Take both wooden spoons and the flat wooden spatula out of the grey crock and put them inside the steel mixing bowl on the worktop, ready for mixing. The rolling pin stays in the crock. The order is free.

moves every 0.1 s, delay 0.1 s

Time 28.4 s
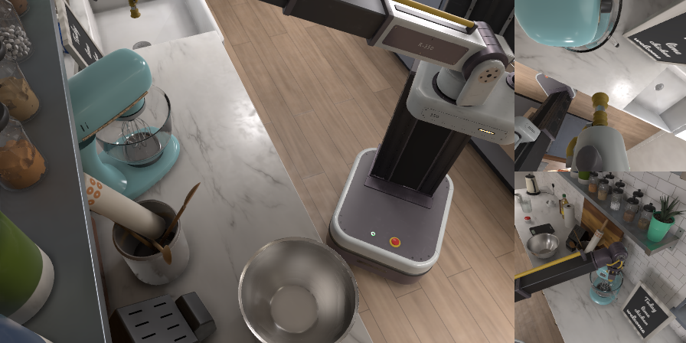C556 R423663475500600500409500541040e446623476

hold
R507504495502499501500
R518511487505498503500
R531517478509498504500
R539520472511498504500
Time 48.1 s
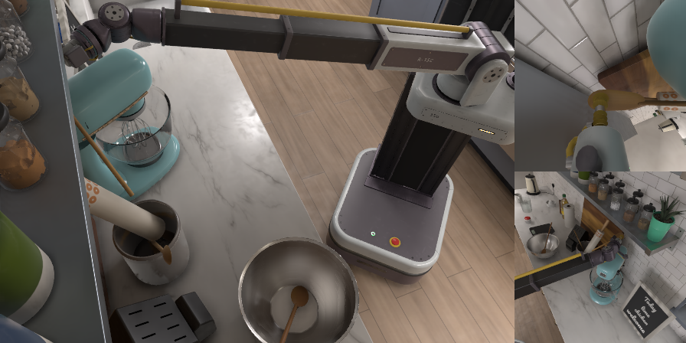C556 R390650409436507424529595484000e445652450

R521513490502501489500
R532519484503502484500
R535522480504502482500
R537524477504503480500
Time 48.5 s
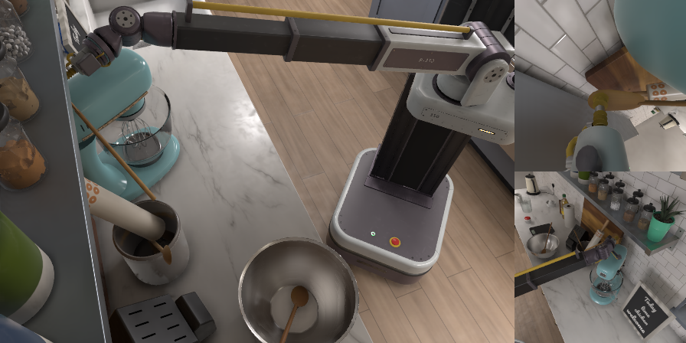C556 R398655405436518425542590486000e451652446

R538525474504504480500
R538526473503505480500
R539527472503505480500
R539527473504505480500
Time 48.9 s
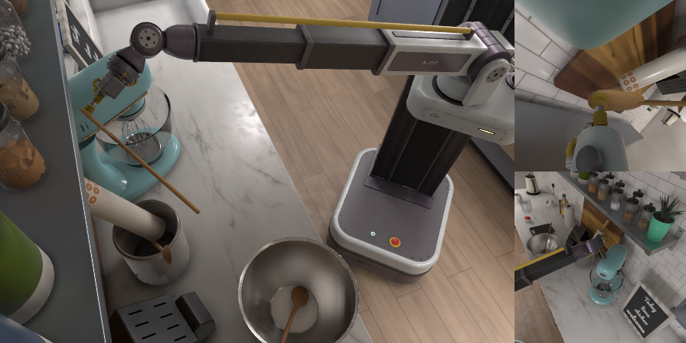C556 R413665395440539430564576487000e464653436

R539527473504505479500
R540528473504505479500
R540527473504505480500
R541527473504505480500
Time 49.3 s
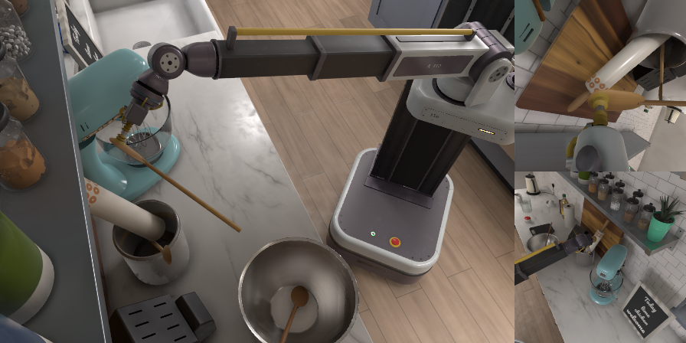C556 R428676384448558437581557486000e475654424

R542526473504506480500
R543526473504506480500
R543526474505506480500
R544526474505505480500
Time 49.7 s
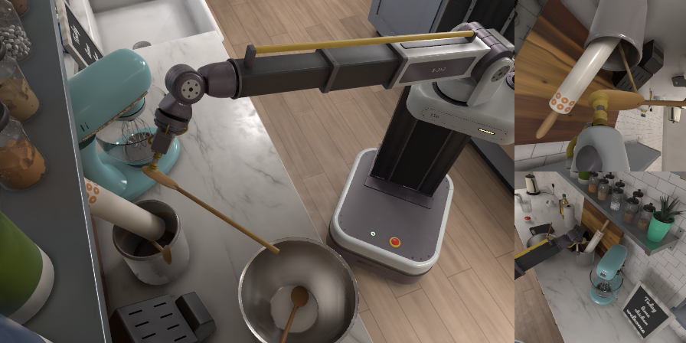C556 R445686374461573444592535482000e485657412

R545526473505505480500
R546525474505505481500
R547525474505506480500
R547526474505506480500
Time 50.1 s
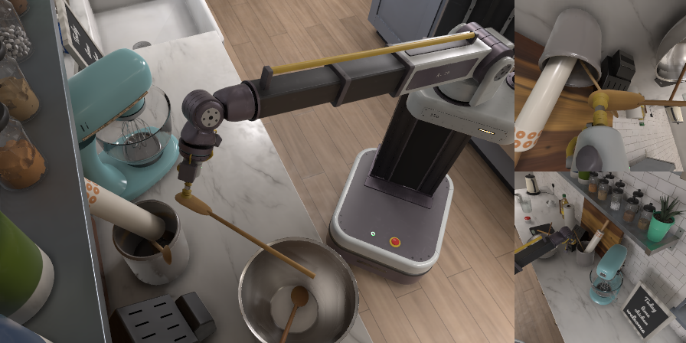C556 R463696364478585452596512476000e493660400

R547526474505506481500
R547525473505505481500
R548526473505505481500
R547527473505505482500
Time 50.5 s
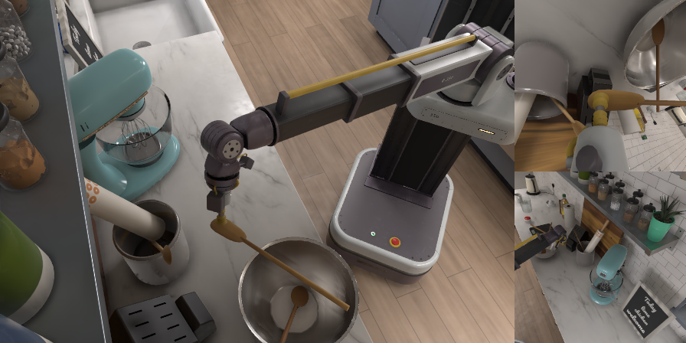C556 R481706354497591459594489469000e502666388

R546529474505505483500
R545530474504504484500
R543534475504504485500
R539536476503503487500
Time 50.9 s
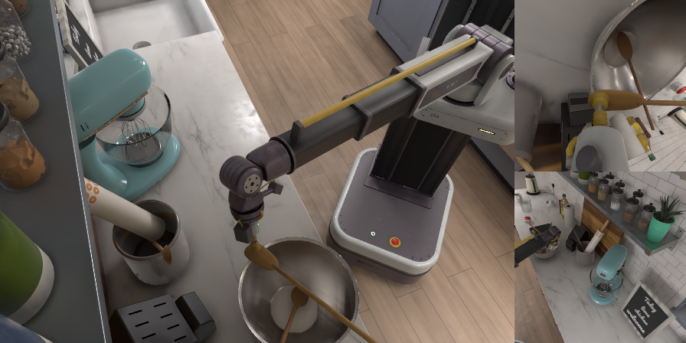C556 R499718344515592465588471461000e510675377

R534538478503503489500
R526538482502502492500
R519537485501501495500
R513534489
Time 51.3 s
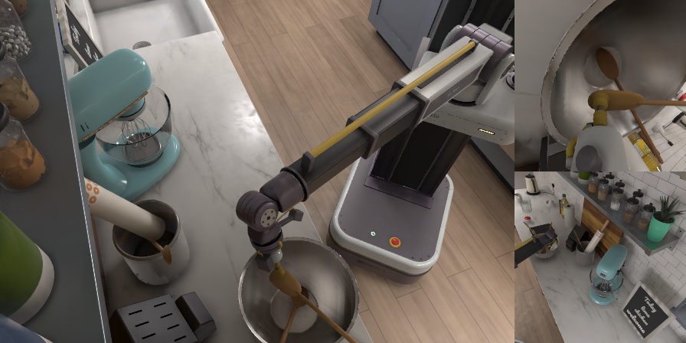C556 R511733336526591468581461457000e517689368

R509529491500500499500
R507522492
R506516492
R504509494
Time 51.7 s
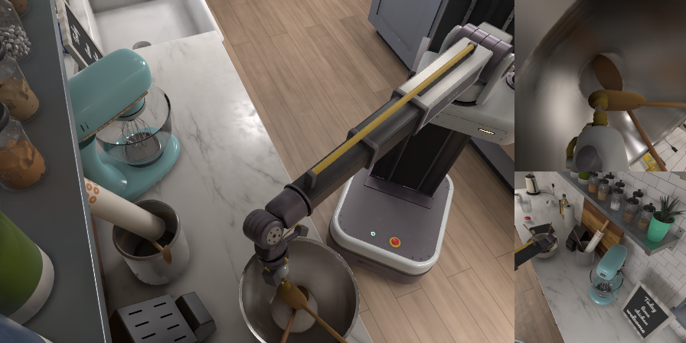C556 R515743332528590468581460457000e520699365

hold
hold
hold
R500500500500500500530
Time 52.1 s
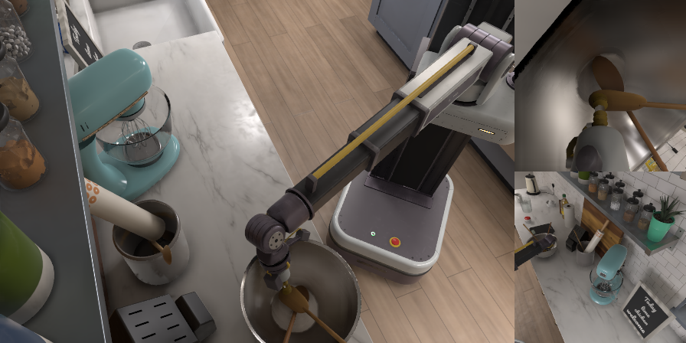C556 R516745331528590468581460457000e521701363

hold
hold
hold
hold
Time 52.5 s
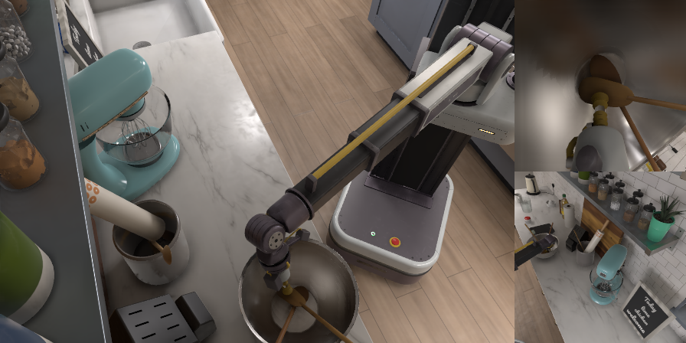C556 R516745331528590468581459457040e521701363

hold
R499495502
R496486506
R492475509501500502500
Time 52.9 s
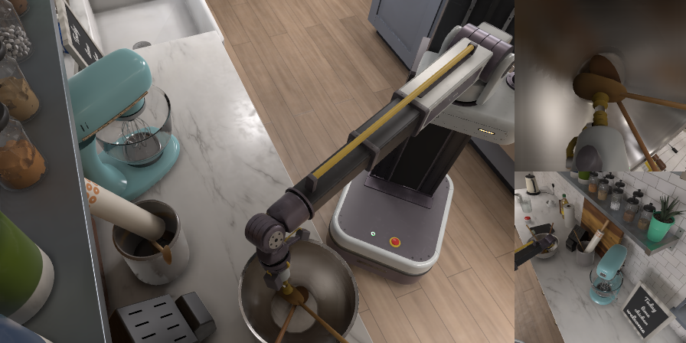C556 R516744331528590468581460457040e521701363

R488465510502500503500
R483458509504499507500
R476454510506498510500
R471455511508497514500
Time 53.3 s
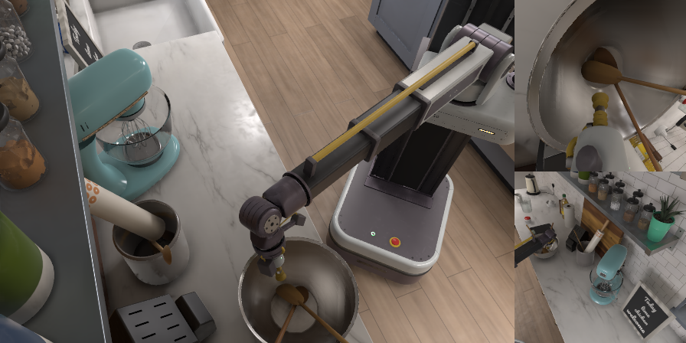C556 R510730335522593471583466456040e518689366

R467460511509496516500
R466467511510496517500
R465472510510496517500
R465475510510496517500
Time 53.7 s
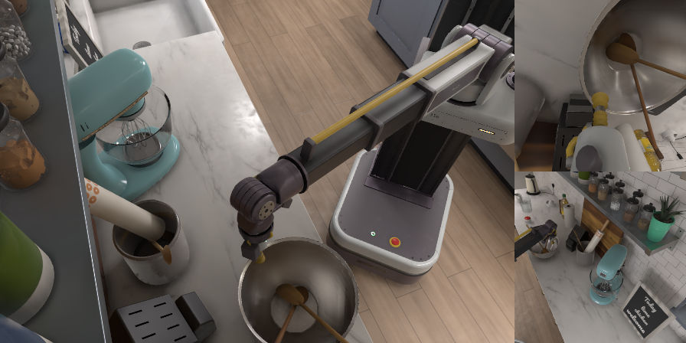C556 R498715339503599484590490458040e515673364

R466479509510496517500
R466480509511497517500
R466482509511497517500
R465482509511496518500
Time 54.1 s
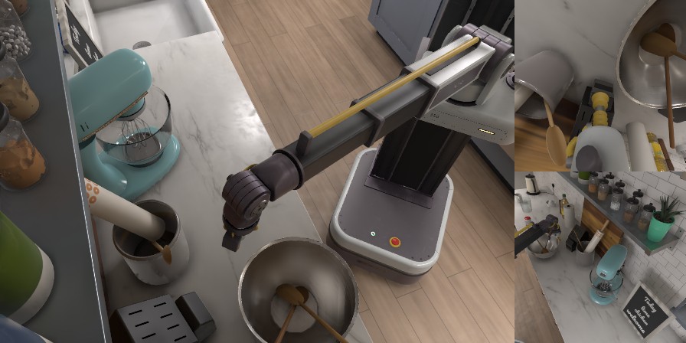C556 R484707343481598497591516463040e512665361

R465483510511496518500
R465484509511496517500
R465484509510496517500
R465484509510496517500
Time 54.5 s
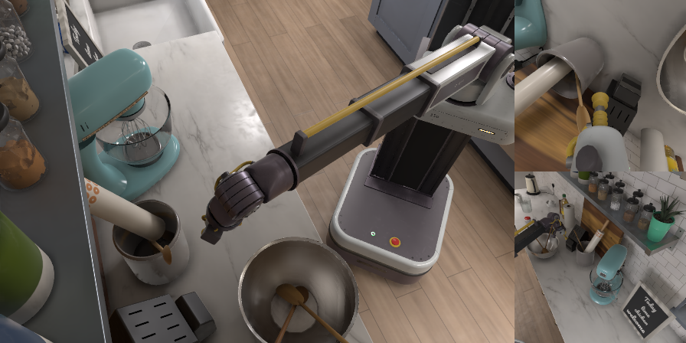C556 R470700346459591509586542472040e509662359

R466484509511497517500
R466484508511497517500
R466485508511496517500
R466484509511496517500
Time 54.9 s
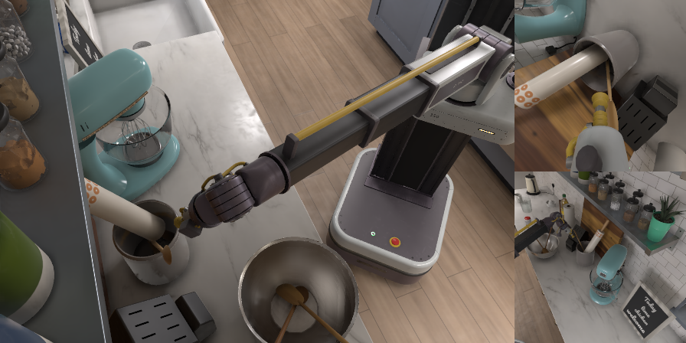C556 R457694349439577518575563483040e505661357

R466485509511496517500
R466485507511496517500
R467485507511496517500
R470485507510496516500
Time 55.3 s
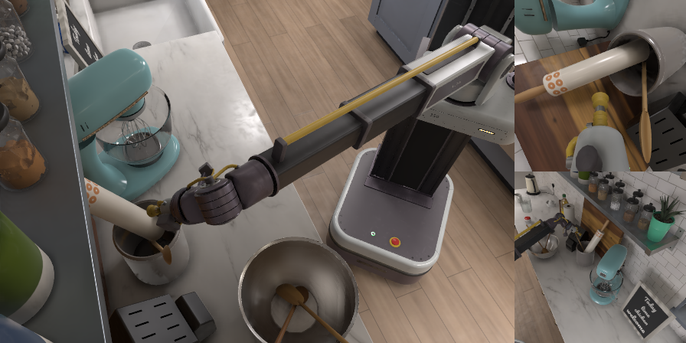C556 R444688353422558524559580498040e501664357

R473486507509497514500
R480490505507498510500
R489494502504499506500
R496498501
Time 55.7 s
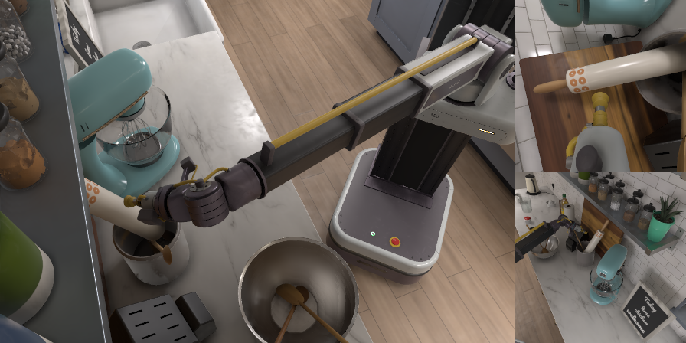C556 R434683355413542527545589509040e495667357

hold
hold
hold
hold
R494504501500500500460
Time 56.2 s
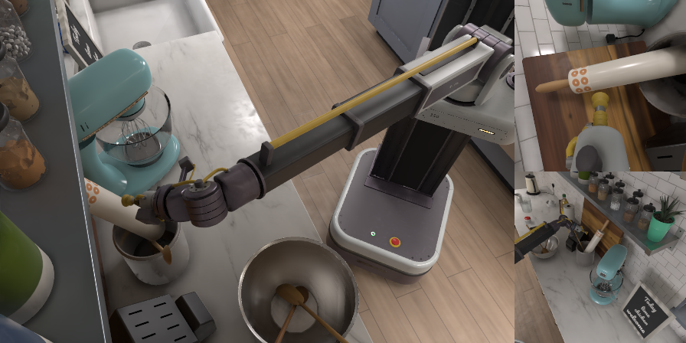C556 R433683355413540527544589510040e495667358

R486508502499499499500
R481511504
R481510504
R484508504
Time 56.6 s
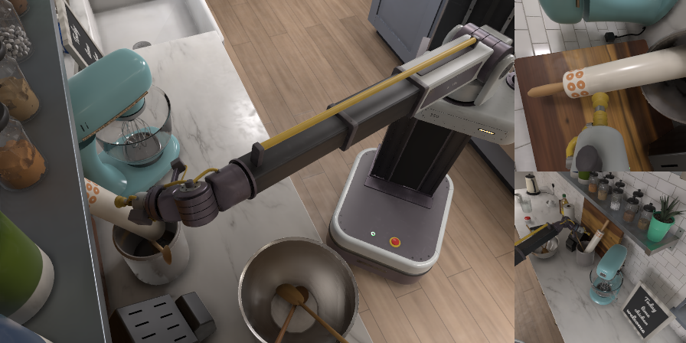C556 R428686356413541526545589509000e491669359

R486506504
R488505504
R490504503
R493504502
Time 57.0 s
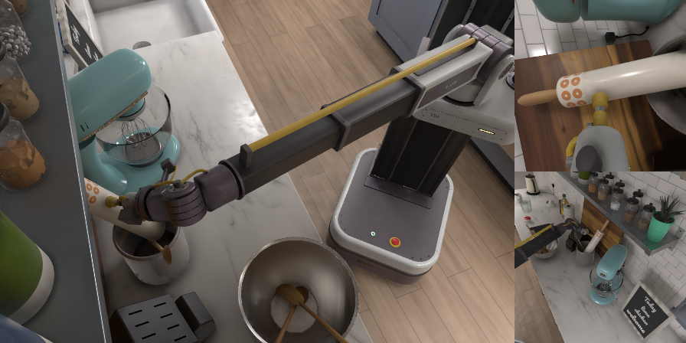C556 R423689358413541526545589509000e485672360

R495503501
hold
hold
R497498501
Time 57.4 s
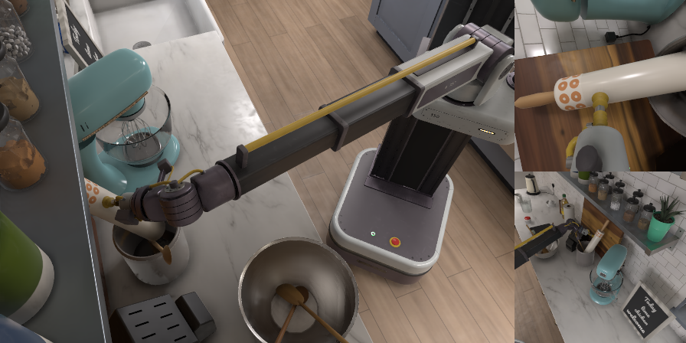C556 R422689358413541526545589509000e483673360

R496495502
R497492504498499501500
R499490506496498501500
R501491508494496500500
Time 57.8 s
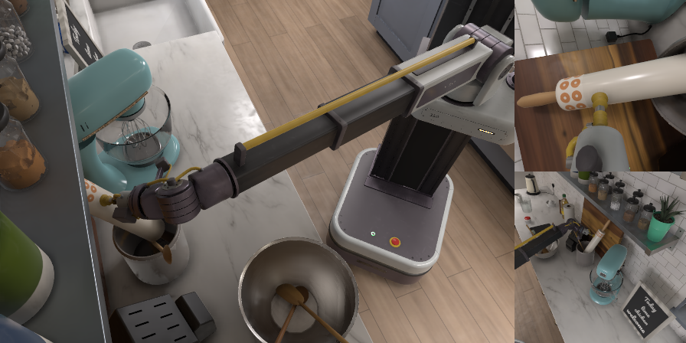C556 R421688359412542525545589508000e483672361

R502493509493496500500
R504494510492496499500
R504496510492496499500
R504497509493496500500
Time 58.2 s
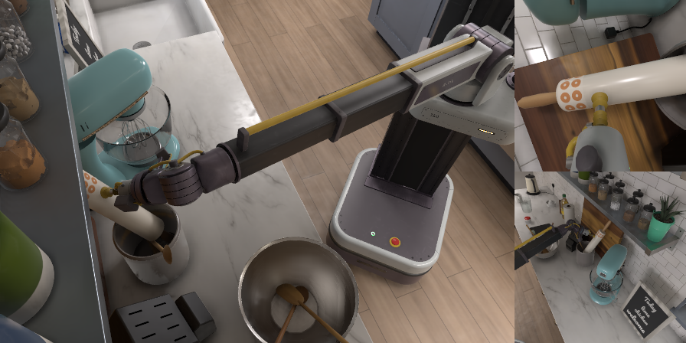C556 R421686362412544516545589501000e484669368

R503499509494497500500
R503502506495498500500
R503505505
R503507502499499500500
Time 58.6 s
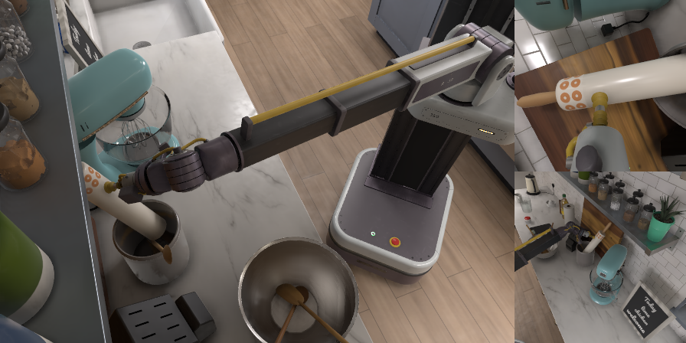C556 R422687365411546509545589496000e485668374

R503506501
R502504501
hold
hold
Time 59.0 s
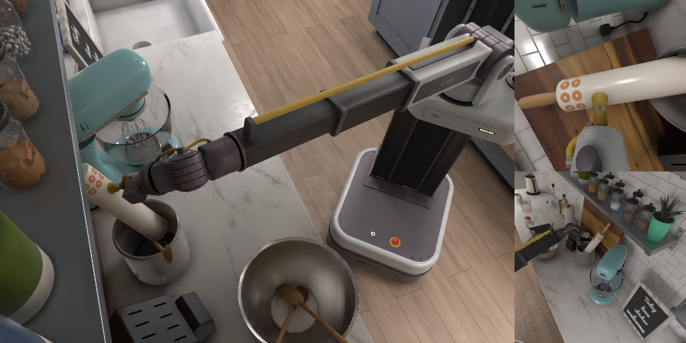C556 R423688365411545508545589496000e486670375

R499505500500500499530
hold
hold
hold
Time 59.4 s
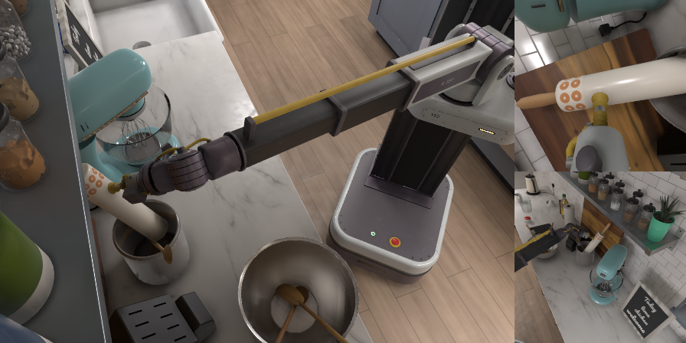C556 R423689365411546508545589496040e486670375

R502500500
R509496499
R518491498
R526487498504499501500
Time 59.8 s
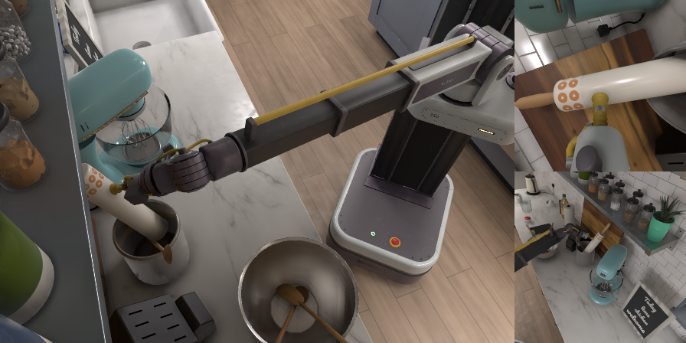C556 R425689365412546508546589496040e487670375

R529488499509498503500
R524492499515496504500
R519495499518495504500
R513498500519494504500
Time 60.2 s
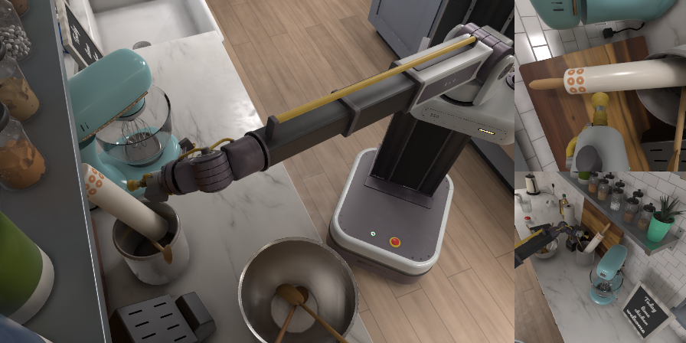C556 R435684365409541511542590510040e497668374

R510500500519495504500
R509501499519495505500
R508502499520495505500
R507502499520494504500
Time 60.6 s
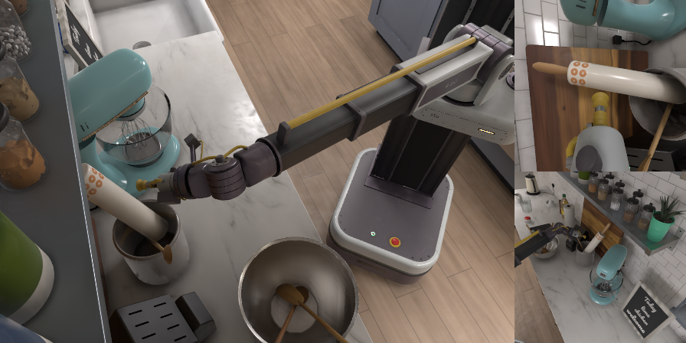C556 R439684365406532514535587536040e503672373

R506502499520495504500
R506502498519495504500
R506503498519495505500
R505503497520495505500
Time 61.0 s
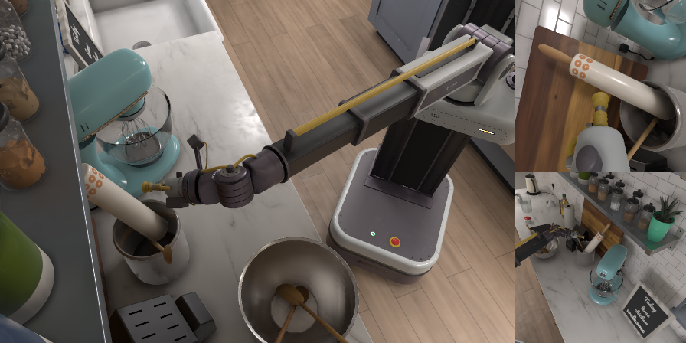C556 R441685364404523514527576560040e507676372

R505503497520496504500
R505503496520496504500
R505502496519495504500
R505503495519495505500
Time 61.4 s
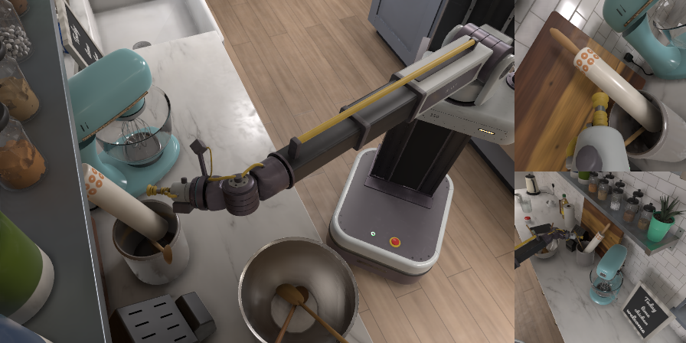C556 R443686363402513513519558579040e510682372

R505504494519495505500
R505504494520496504500
R505503494520496504500
R505503494520496504500
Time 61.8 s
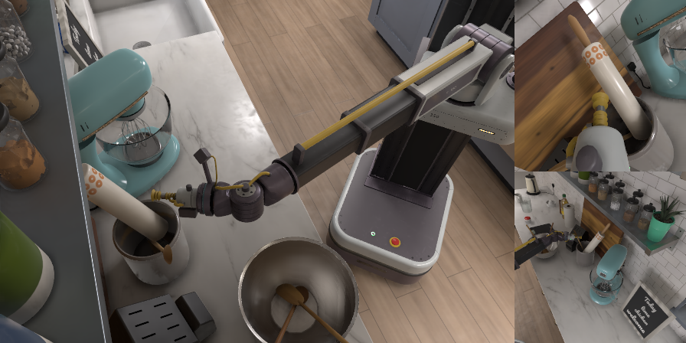C556 R445688361401504510511536593040e512687372

R505504494519496505500
R505504494519496505500
R506504493520496505500
R506504493520496504500
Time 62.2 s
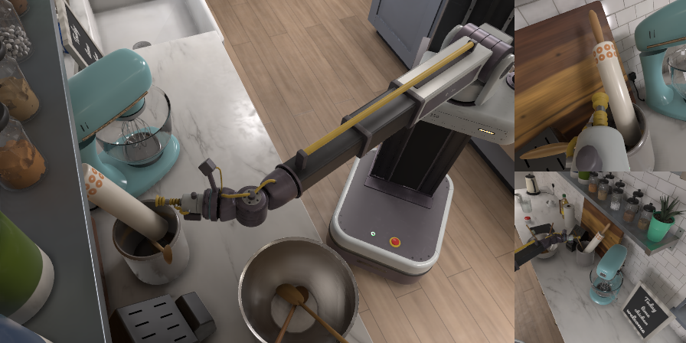C556 R447689358400496504504511599040e514692372

R506505493520496504500
R506505493519496504500
R506505492520496505500
R507505492519496505500
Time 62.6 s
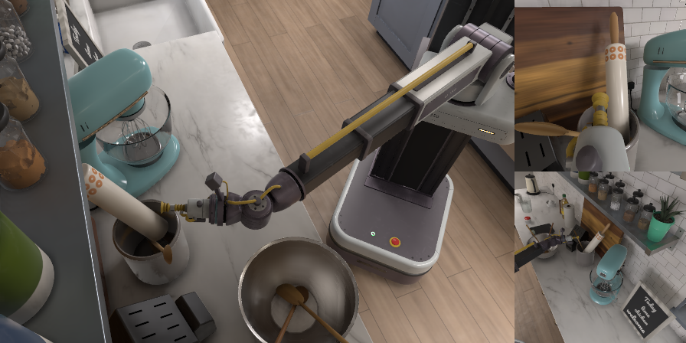C556 R450691355401490497498484599040e517696373

R507505492520496505500
R507505491519496505500
R507506491520496505500
R507507491519497505500
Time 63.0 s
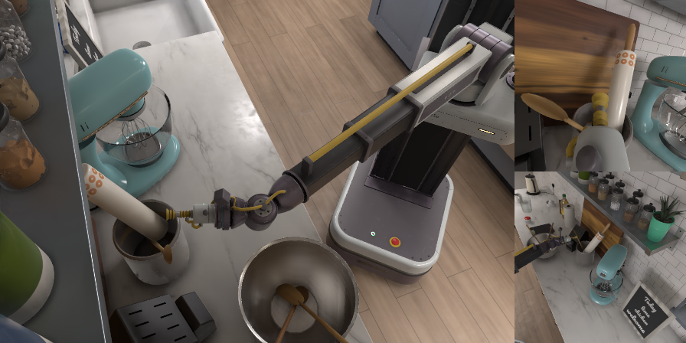C556 R452693352402485488495459591040e519700374

R508506492520497505500
R508506491520496505500
R508506491520496505500
R508506491519496505500
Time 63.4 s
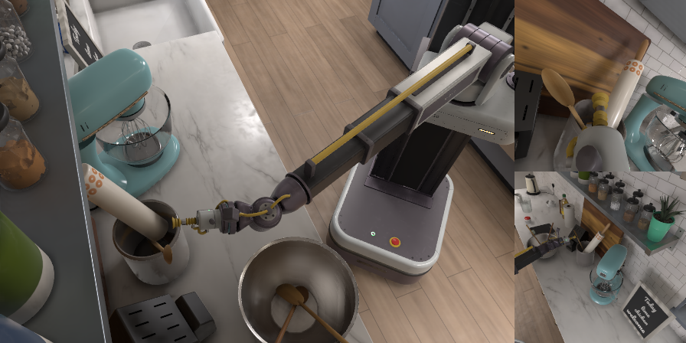C556 R455696349404483479495436576040e521703375

R508507491519497505500
R508507491519497505500
R508508490520496505500
R509507490520496506500
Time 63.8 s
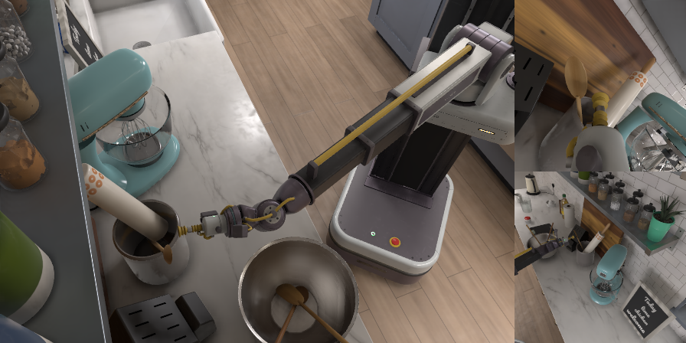C556 R458698345406482470497418557040e523706375

R509508491520496506500
R508507491519496506500
R507507492517496505500
R505504495512498503500
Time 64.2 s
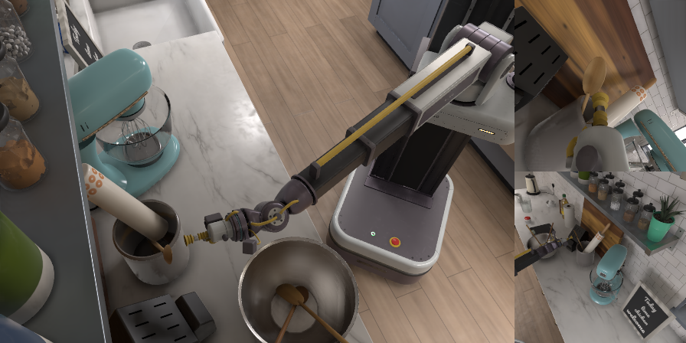C556 R462701341409484461502406533040e524708376

R503502498
hold
hold
hold
R502500498505498502500
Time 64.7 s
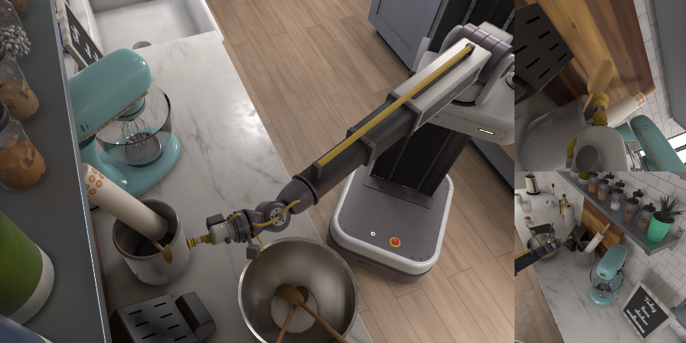C556 R463702341410485459504404526040e525708377

R504500497509497504500
R504501497508498504500
R502501498504499502500
hold
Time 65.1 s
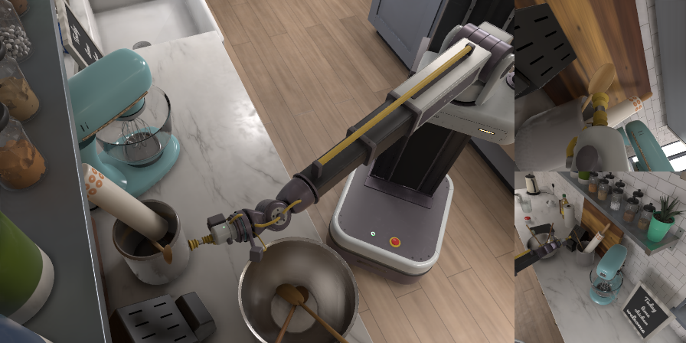C556 R464702340412486455507402518040e526708377

hold
hold
R491498495501500500460
R482496490
R478495488
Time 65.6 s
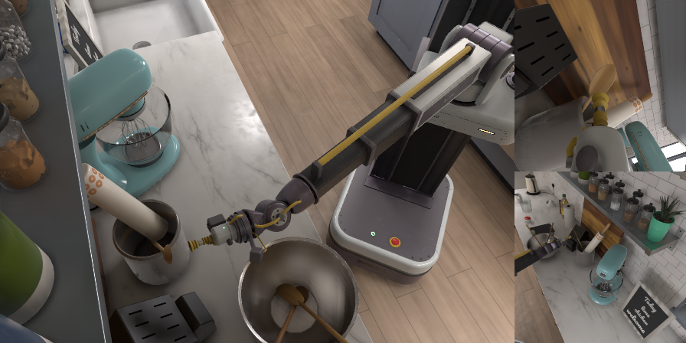C556 R463702339412486455507402517040e525708377

R481497490
R486497493
R489499495
R492499496
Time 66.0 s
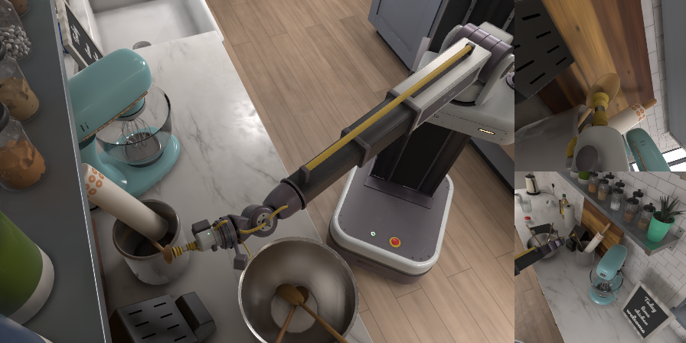C556 R456701335412486455507402516000e517707373

R494499497
hold
hold
hold
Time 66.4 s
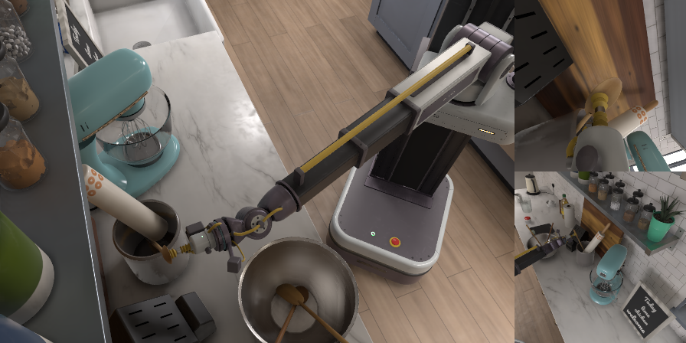C556 R453700334412486455507402516000e515706371

R503496500498500499500
R506491500496499499500
R507487499495499499500
R506487498495498499500
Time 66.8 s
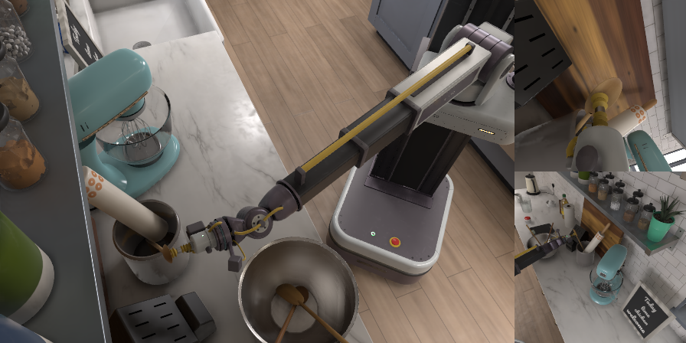C556 R454699334412486455506402519000e516705371

R506486497495498498500
R506486497495498498500
R506485497495499498500
R506485498496499499500
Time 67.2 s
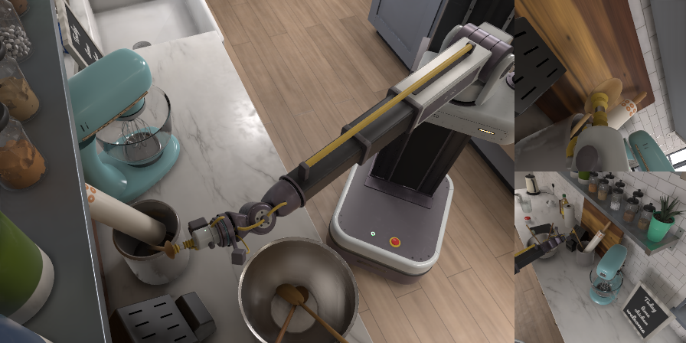C556 R456694333413484454504403526000e517701372

R505485499495499499500
R505486499495498499500
R505486499496498499500
R505485498497499499500
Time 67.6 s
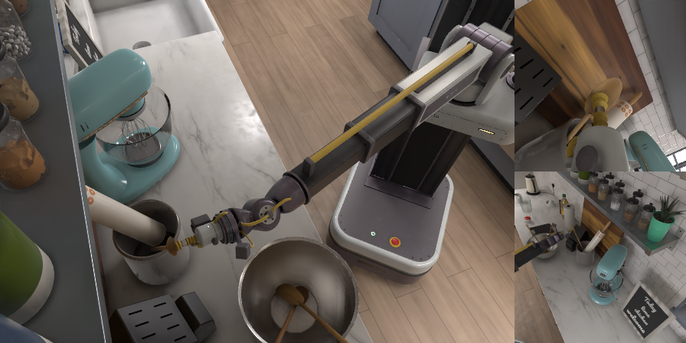C556 R458688333413483454502405532000e519697371

R505484498497499499500
R506482496497499499500
R508478495
R509473494499500500500
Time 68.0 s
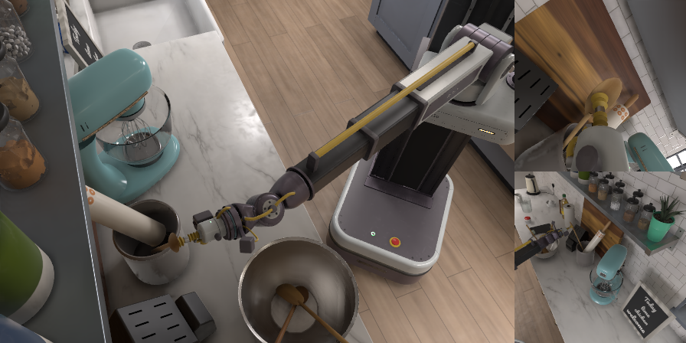C556 R460682332414482453500406535000e521692371

R510467494499501500500
R512462493499502500500
R514456492498503500500
R516454491498504500500
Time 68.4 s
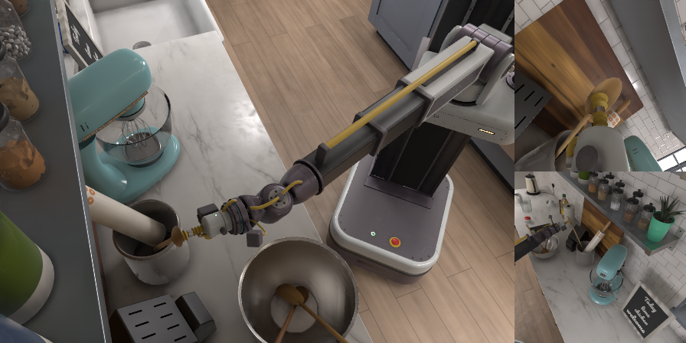C556 R464670329413481454500407537000e524681368

R515455493498504498500
R514460494499504497500
R509473496
R504487498500501499500
